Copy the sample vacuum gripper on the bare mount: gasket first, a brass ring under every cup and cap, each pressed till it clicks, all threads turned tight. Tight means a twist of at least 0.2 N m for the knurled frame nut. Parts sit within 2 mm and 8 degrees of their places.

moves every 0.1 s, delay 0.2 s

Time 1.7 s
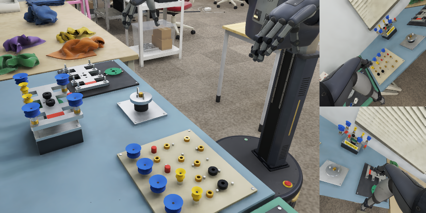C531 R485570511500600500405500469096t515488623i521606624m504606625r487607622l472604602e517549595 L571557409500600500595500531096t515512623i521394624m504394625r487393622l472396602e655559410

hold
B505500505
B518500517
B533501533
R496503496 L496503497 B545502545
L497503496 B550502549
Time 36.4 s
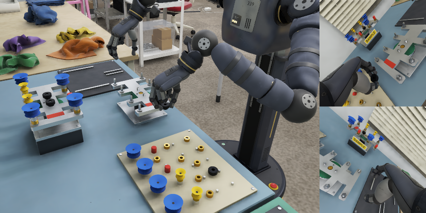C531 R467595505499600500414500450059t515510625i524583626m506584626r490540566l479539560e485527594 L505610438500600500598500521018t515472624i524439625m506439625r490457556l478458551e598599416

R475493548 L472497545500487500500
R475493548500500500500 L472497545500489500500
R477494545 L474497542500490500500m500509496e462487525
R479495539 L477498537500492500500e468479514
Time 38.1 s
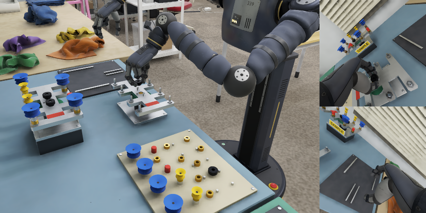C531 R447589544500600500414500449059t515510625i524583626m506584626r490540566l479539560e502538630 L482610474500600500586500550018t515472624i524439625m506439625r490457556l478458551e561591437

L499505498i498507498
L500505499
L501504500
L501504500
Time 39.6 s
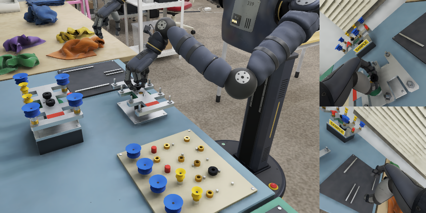C531 R447589544500600500414500449059t515510625i524583626m506584626r490540566l479539560e502538630 L482614474500600500586500551022t515474625i524436626m506436626r490457556l478458551e562593438

L490500497m500508498
L501499479m500507498
L516499468i500499500m500501499r500501501l500501501
L522500478m500498500r500501502
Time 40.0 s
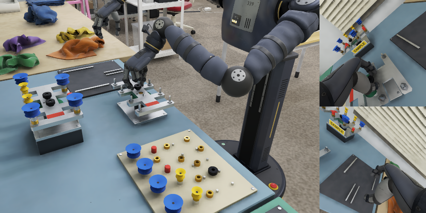C531 R447589545500600500414500449059t515510625i524583626m506584626r490540566l479539560e502538630 L480615477501600500586500550023t515474625i524436626m507436626r490457556l478458551e560593440

L517500500t499497499m500497500l500500501e509503492
L500500523r500502506l501501505e491499510
L483499534t500499500e478495523
L478500526r500500504
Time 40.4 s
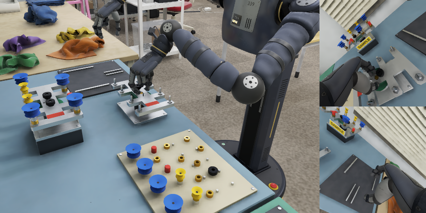C531 R447589544500600500414500449059t515510625i524583626m506584626r490540566l479539560e502538630 L487615469500600500586500550023t515473625i524435626m507436625r490458557l478459552e567595433

L484500505i500507498r500500502l500500502
L501499480500500501500i500501499r500500502
L516499467l500500502
L521500478t498498499r500500502
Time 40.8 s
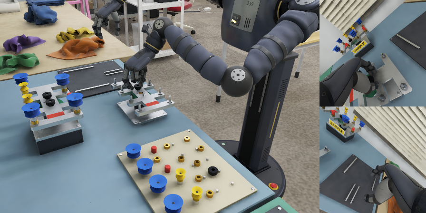C531 R446590545500600500414500449059t515510625i524583626m506584626r490540566l479539560e502538630 L479615477501600500586500550023t515473625i524435626m507434625r490459563l478460557e560592440

L517501500t498496499
R499500501 L500500523t500499500l501501501
L483499534
L478500526
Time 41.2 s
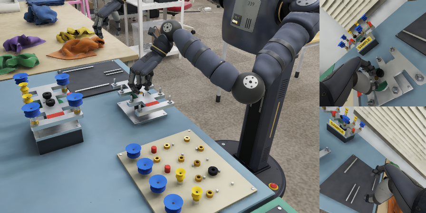C531 R447589544500600500414500449059t515510625i524583626m506584626r490540566l479539560e502538630 L487615469499600500586500551022t515472624i524435625m507435625r490459565l478460559e567595433

L484500505i500506500
L501500480i500501500m500504499e507496486
L517499467
L522500477
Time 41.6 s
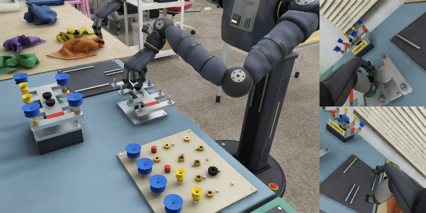C531 R446589545500600500414500449059t515510625i524583626m506584626r490540566l479539560e502538630 L479615477500600500586500551023t515472625i524435625m507434625r491459565l479461559e560593440

L516501499t498496499
L499501524m500499500
L483499535t500499500
L479499525
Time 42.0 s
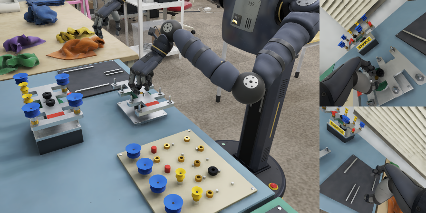C531 R447589544500600500414500449059t515510625i524583626m506584626r490540566l479539560e502538630 L487615469499600500586500551022t515472625i524435625m507435625r491459565l479461559e567594433

L484500504i500506499m500504499
L501500479i500501500m500505499
L517499467m500501500e520501474
L522500477
